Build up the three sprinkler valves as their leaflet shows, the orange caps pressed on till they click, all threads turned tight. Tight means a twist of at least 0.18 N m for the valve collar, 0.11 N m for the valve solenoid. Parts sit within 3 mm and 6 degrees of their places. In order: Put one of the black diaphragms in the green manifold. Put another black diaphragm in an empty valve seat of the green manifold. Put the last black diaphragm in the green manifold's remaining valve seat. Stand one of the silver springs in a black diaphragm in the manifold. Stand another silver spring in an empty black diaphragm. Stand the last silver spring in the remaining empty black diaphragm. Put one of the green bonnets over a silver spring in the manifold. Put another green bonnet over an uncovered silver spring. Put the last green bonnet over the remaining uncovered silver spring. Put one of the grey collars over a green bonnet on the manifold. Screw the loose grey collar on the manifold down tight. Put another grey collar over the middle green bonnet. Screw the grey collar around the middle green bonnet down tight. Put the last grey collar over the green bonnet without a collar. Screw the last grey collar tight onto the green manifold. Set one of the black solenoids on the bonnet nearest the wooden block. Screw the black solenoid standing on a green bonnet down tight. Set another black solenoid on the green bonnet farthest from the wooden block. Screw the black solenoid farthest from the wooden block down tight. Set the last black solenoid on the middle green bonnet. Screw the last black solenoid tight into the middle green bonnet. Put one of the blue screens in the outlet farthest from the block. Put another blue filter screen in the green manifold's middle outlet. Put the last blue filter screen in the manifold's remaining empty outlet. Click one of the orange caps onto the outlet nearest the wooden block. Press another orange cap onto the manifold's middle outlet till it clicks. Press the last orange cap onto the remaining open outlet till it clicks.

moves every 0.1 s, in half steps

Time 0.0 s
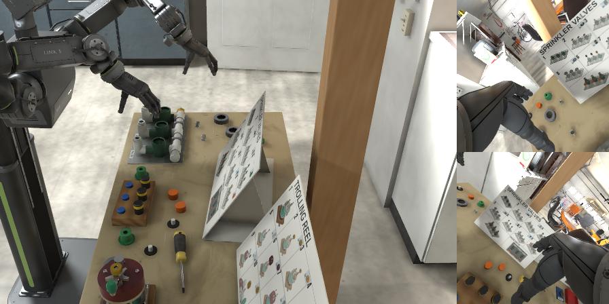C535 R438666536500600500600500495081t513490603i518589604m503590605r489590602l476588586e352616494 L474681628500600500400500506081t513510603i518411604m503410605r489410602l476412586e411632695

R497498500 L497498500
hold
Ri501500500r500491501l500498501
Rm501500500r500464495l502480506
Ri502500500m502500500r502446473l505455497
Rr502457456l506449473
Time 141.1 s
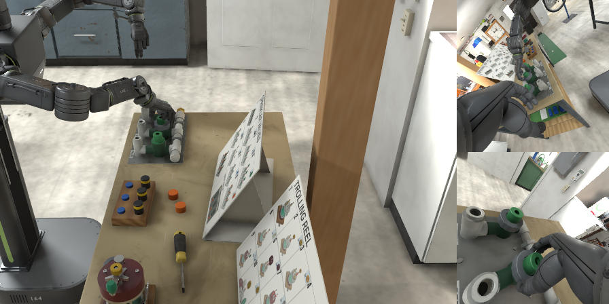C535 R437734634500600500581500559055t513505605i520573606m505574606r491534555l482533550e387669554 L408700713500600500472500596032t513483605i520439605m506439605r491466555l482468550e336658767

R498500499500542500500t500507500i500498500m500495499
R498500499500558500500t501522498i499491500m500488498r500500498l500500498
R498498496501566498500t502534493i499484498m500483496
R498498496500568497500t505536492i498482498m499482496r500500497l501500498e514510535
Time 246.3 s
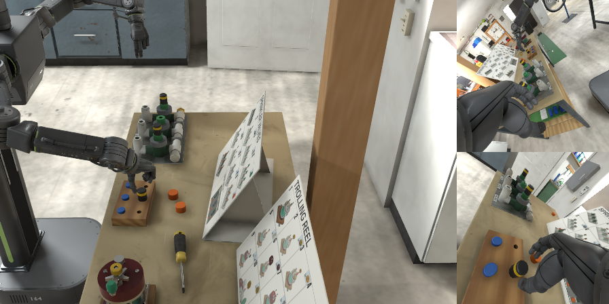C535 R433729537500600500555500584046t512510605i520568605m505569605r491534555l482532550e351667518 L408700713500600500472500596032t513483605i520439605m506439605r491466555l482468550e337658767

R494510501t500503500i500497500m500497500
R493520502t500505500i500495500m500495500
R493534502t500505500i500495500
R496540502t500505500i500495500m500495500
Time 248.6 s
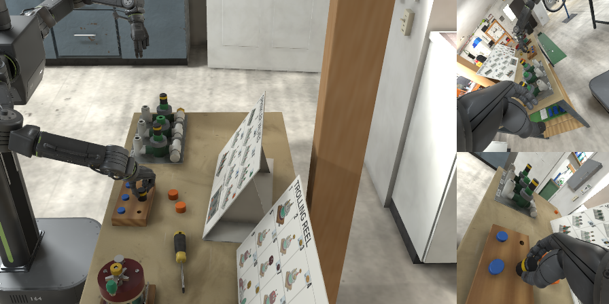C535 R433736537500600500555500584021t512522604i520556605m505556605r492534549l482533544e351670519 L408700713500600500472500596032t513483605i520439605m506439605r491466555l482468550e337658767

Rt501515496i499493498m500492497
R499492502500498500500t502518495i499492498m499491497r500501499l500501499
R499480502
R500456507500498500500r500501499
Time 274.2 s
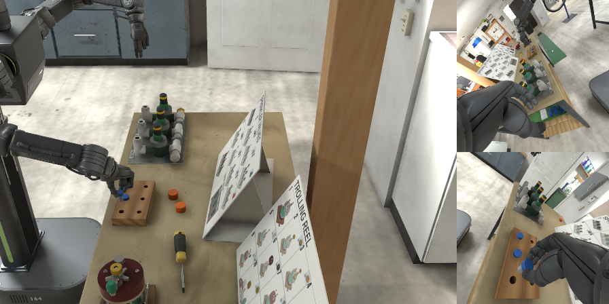C535 R419725528500600500545500589016t513525604i520554605m506553605r492534549l482533544e340666514 L408700713500600500472500596032t513483605i520439605m506439605r491466555l482468550e337659767

R499448630500514500500
R499460640501514498500
R498470645503514500500
R498476645503514500500
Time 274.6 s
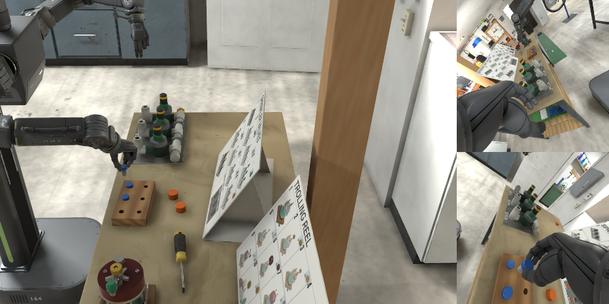C535 R419718549500600499552501585016t513525604i520554605m506553605r492535548l482534543e338665514 L408700713500600500472500596032t513483605i520439605m506439605r491466555l482468550e337659767

R497480646503514500500e533480512
R498484648503514500500
R498488648501514498500
R498490648501514498500
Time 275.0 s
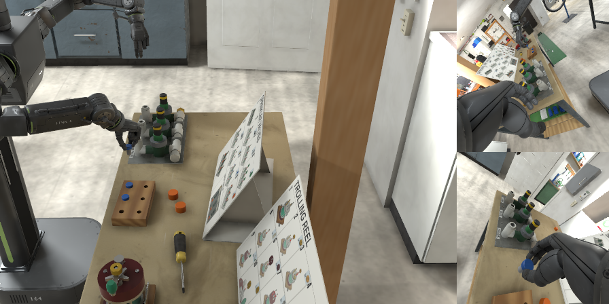C535 R420715572500600500559500581016t513525604i520554605m506553605r492535548l482534543e344661516 L408700713500600500472500596032t513483605i520439605m506439605r491466555l482468550e337659767

R496492648503512500500
R496494648503512500500
R497496649503514500500e595460560
R497498649500514500500
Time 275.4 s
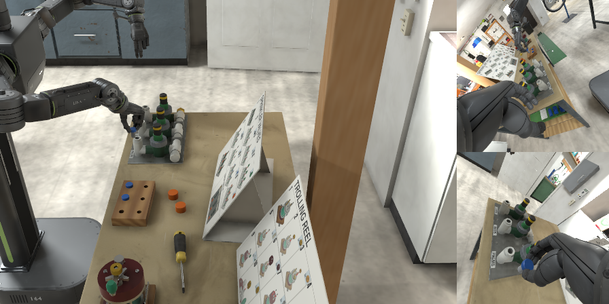C535 R420714595500600500565500576016t513525604i520554605m506553605r492535548l482534543e357657522 L408700713500600500472500596032t513483605i520439605m506439605r491466555l482468550e337659767

R498500648500514500500
R498502648501514498500
R498504648501514498500e597482601
R498506648501514498500e593488610
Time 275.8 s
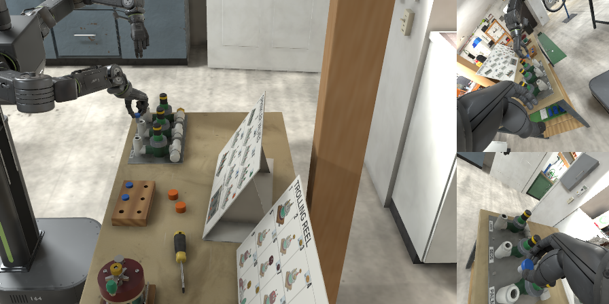C535 R420714619500600499571501571016t513525604i520554605m506553605r492535548l482534543e373651536 L408700713500600500472500596032t513483605i520439605m506439605r491466555l482468550e337659767

R498508648501514498500e587492621
R498512648503514500500e580500628
R497516646503514500500e571508634
R497522639501514498500e561518634
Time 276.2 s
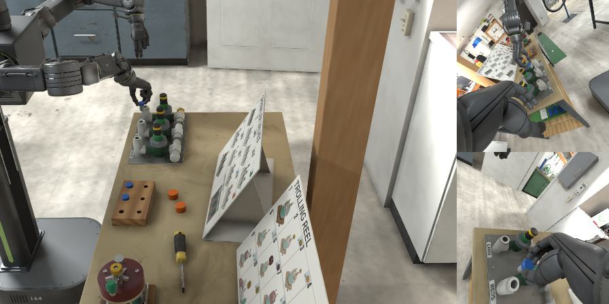C535 R420716642500600500576501565016t513525604i520554605m506553605r492535548l482534543e386650556 L408700713500600500472500596032t513483605i520439605m506439605r491466555l482468550e337659767

R498528628501514498500e548522627
R498530598
R497530565501508498500
R498522533
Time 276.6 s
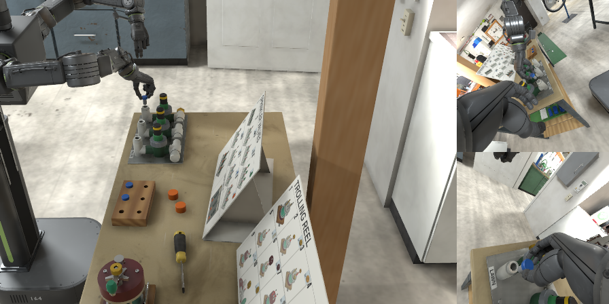C535 R420720660500600500580500560016t513525604i520554605m506553605r492535548l482534543e392653573 L408700713500600500472500596032t513483605i520439605m506439605r491466555l482468550e337659767

hold
hold
hold
hold
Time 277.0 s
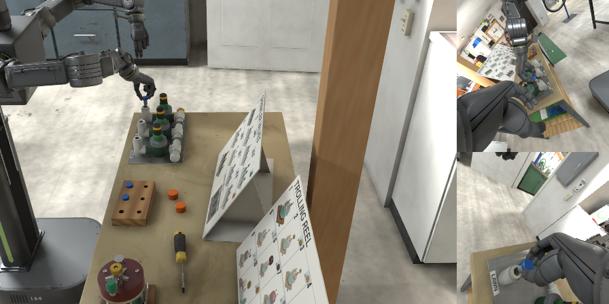C535 R420722662500600500580500559016t513525604i520554605m506553605r492535548l482534543e393655575 L408700713500600500472500596032t513483605i520439605m506439605r491466555l482468550e337659767

hold
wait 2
R496500495
hold
Rt501514496r499501499l500501499
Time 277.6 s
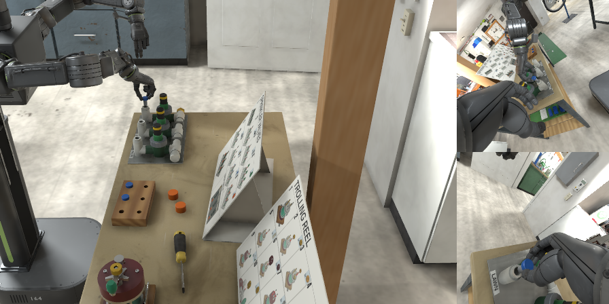C535 R420722661500600500580500560016t513525604i520554605m506553605r492535548l482534543e393655575 L408700713500600500472500596032t513483605i520439605m506439605r491466555l482468550e337659767

hold
hold
hold
R495502496
R495504496
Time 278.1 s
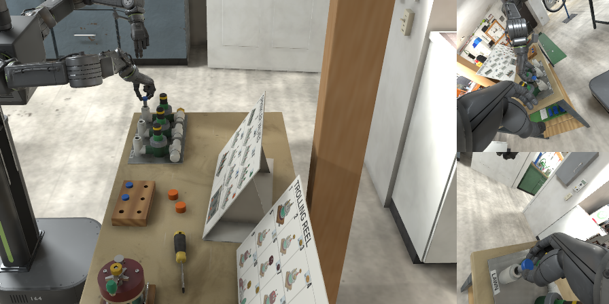C535 R420722661500600500580500560016t513525604i520554605m506553605r491536547l482535542e393655575 L408700713500600500472500596032t513483605i520439605m506439605r491466555l482468550e337659767

R495510496
R497512498
R497514498
R497514498
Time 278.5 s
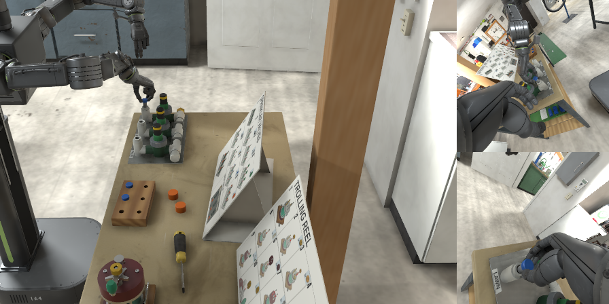C535 R419724661500600500580500560016t513525604i520554605m506553605r491536547l482535542e393656575 L408700713500600500472500596032t513483605i520439605m506439605r491466555l482468550e337659767

R497514498
R497514498
R497514498
R497514498
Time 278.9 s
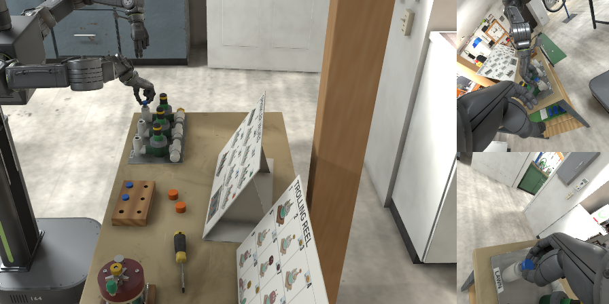C535 R419727661500600500580500559016t513525604i520554605m506553605r491536547l482535542e393658575 L408700713500600500472500596032t513483605i520439605m506439605r491466555l482468550e337659767

R500514497
R500514497
R498514499
R497510498
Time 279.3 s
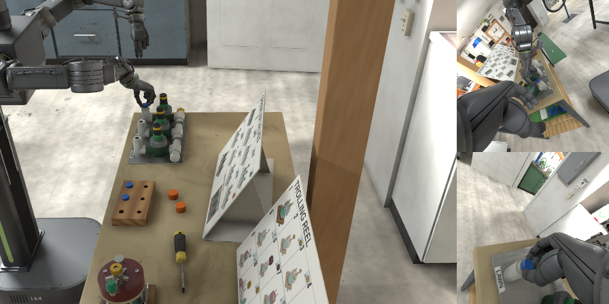C535 R419729661500600500580500560016t513525604i520554605m506553605r491536547l482535542e393660575 L408700713500600500472500596032t513483605i520439605m506439605r491466555l482468550e337659767

R497506498
Ri498491497m499493498r500501500
hold
hold
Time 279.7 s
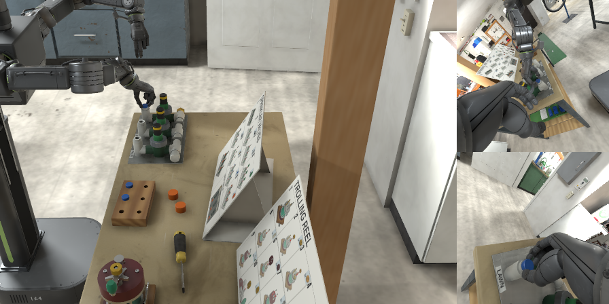C535 R419730661500600500580500560016t513525604i519554605m505552605r491536547l482535542e394660575 L408700713501600500472500596032t513483605i520439605m506439605r491466555l482468550e337659767

R500500497500496500500t500510497i499495498m500496498
R500498497t500502500i500499500m500499500
R500498497500496500500t500499500i500501500m500501500
Rt500499500i500501500m500502500
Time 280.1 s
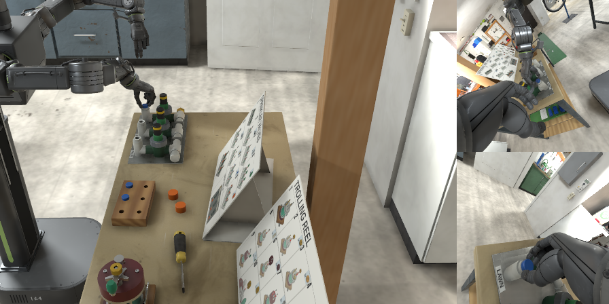C535 R419730661500600500579500561019t513523605i520555605m505553605r491536547l482535542e393660575 L408700713500600500472500596032t513483605i520439605m506439605r491466555l482468550e337659767

R498496499t500499500i500502500m500503500
R498492499t500498500i500503500m500503500
R497480498500498500500t500494500i500507500m500507500r500499502l500500501
R496468492500494500500t500490500i500510500m500511500l500498504
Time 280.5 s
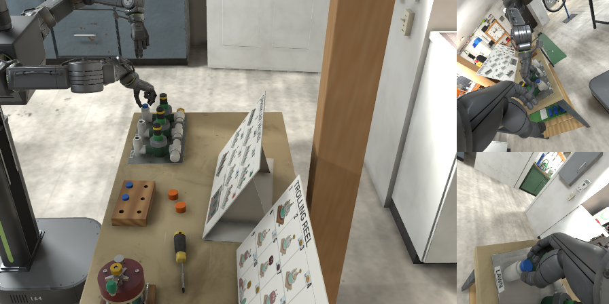C535 R419728661500600500579500562028t513519605i520560605m505559605r491536548l482535543e393660575 L408700713500600500472500596032t513483605i520439605m506439605r491466555l482468550e337659767

R497458463500490500500i500507500r500498505l500499503e488468462
R498454429500486500500i500504500r500499503l501498505e476458428
R499458393500482500500
R499466370502480501500r500500502l501499503
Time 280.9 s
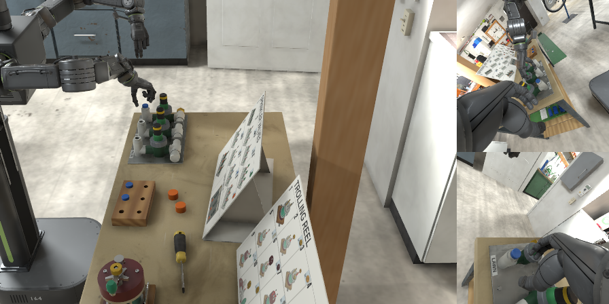C535 R419721650500600500574500568041t513512605i520566605m505566605r491534552l482533548e390654565 L408700713500600500472500596032t513483605i520439605m506439605r491466555l482468550e337659767

R498476357502480501500
R497482352500478500500l500500501e427486372
R497488352500478500500r500500502l500500501e420488382
R497490352500478500500
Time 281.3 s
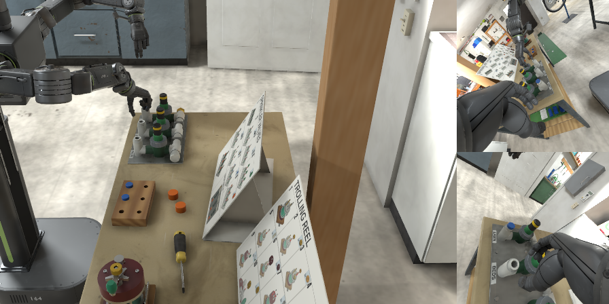C535 R419719627501600500565499576042t513512605i520566605m505566605r491534554l482533550e380652545 L408700713500600500472500596032t513483605i520439605m506439605r491466555l482468550e337659767

R497494352499478502500
R498496350499478502500r500500501
R498498350499478502500
R498500350500478500500
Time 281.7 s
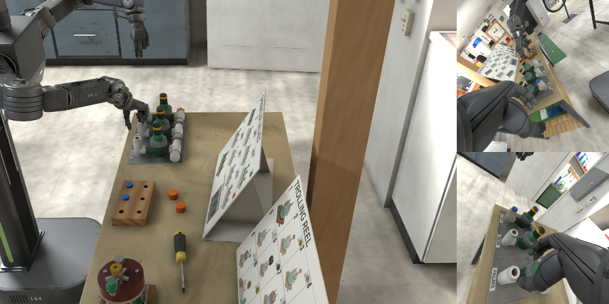C535 R420718603500600500556500583042t513512605i520566605m505566605r491534555l482533550e365654528 L408700713500600500472500596032t513483605i520439605m506439605r491466555l482468550e337659767

R497504352500478500500e413538436
R497506352500478500500e421532449
R497508352500478500500e428526460
R497512352499478502500
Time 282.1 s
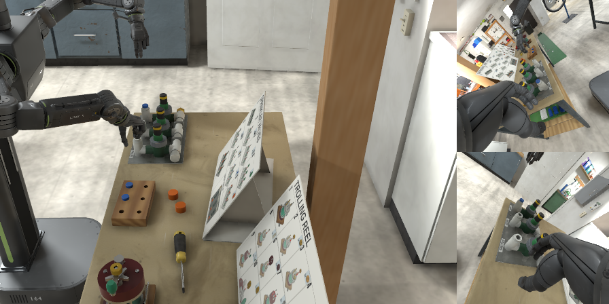C535 R420719580501600500545499589042t513512605i520566605m505566605r491534555l482533550e351660519 L408700713500600500472500596032t513483605i520439605m506439605r491466555l482468550e337659767

R498516350499478502500
R498520350499478502500
R497524352500478500500
R496532356500478500500
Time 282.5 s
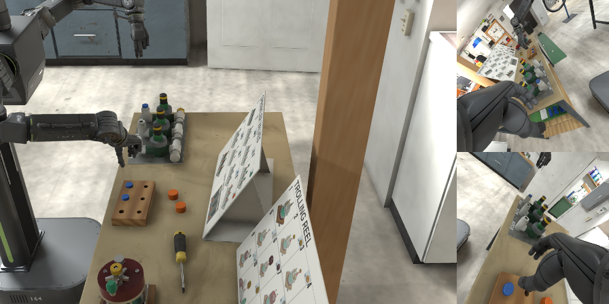C535 R420722557500600501534499594042t513512605i520566605m505566605r491534555l482533550e344664516 L408700713500600500472500596032t513483605i520439605m506439605r491466555l482468550e337659767

R497544366500480500500
R498554382497482500500
R498556414497484500500e524512508
R498548449e524506508
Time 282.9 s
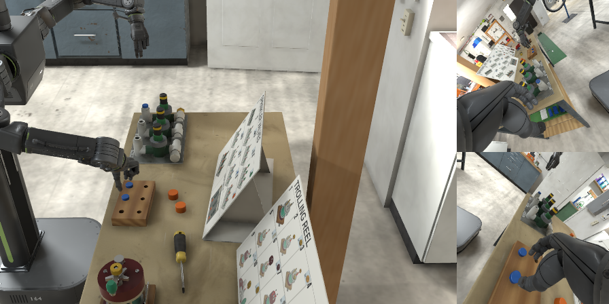C535 R420730539500600501525499597042t513512605i520566605m505566605r491534555l482533550e345667516 L408700713501600500472500596032t513483605i520439605m506439605r491466555l482468550e337659767

R498532476
hold
hold
hold
R498500499
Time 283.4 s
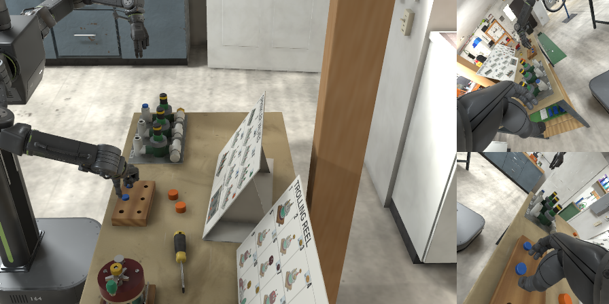C535 R420733537500600500523500597042t513512605i520566605m505566605r491534555l482533550e347667517 L408700713500600500472500596032t513483605i520439605m506439605r491466555l482468550e337659767

R498500499500498500500
hold
hold
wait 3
R498498503
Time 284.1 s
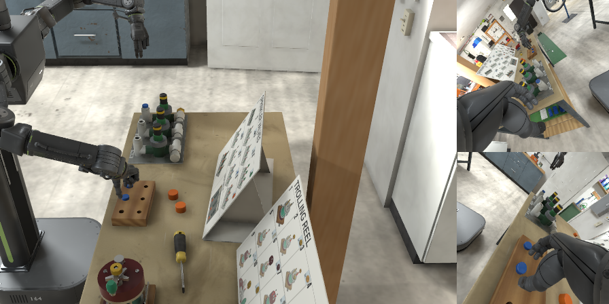C535 R420734537500600500523500597042t513512605i520566605m505566605r491534555l482533550e347667517 L408700713500600500472500596032t513483605i520439605m506439605r491466555l482468550e337659767

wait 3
R499498502
hold
hold
R499510502t500505500i500495500m500495500
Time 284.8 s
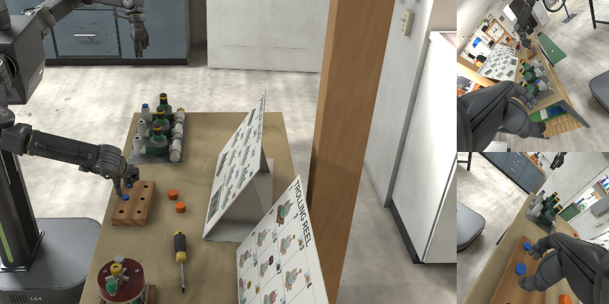C535 R420734537500600500523500597042t513512605i520566605m505566605r491534555l482533550e347667517 L408700713500600500472500596032t513483605i520439605m506439605r491466555l482468550e337659767

R498522503
R498534503t499505500i500495500m500495500
R497538500t499505500i500495500m500495500
R497530500t500505500i500495500m500495500
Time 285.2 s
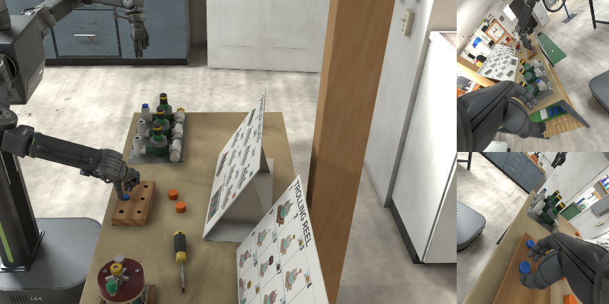C535 R420738538500600500522500597030t512518605i520560605m505560605r491534555l482533550e349668517 L408700713500600500472500596032t513483605i520439605m506439605r491466555l482468550e337659767

Rt500505500i500495500m501495500
Rt500506500i500495500m501495500
Rt500506500i500495500m500495500
Rt500506500i500495500m500494500
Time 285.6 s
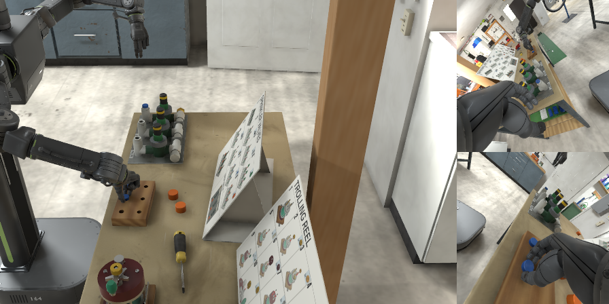C535 R420740538500600500523500597020t512522605i520554605m506554606r491534555l482533550e349669518 L408700713501600500472500596032t513483605i520439605m506439605r491466555l482468550e337659767

Rt500503499i500499500m500499500
Rt501509498i500497499m500497499
Rt501515496i499495498m499495497r500500498l501500498
Rt502518494i499493497m499493496
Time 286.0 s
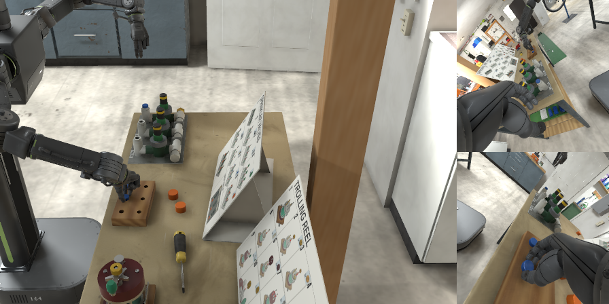C535 R420740538500600500523500597017t513523605i520553605m505553606r491534555l482533550e349669518 L408700713500600500472500596032t513483605i520439605m506439605r491466555l482468550e337659767

Rr500500498
R497500500t501517495i499492498m500492497r500500498l501500498
R497488500r500500498
R497472500r500500498l500500498
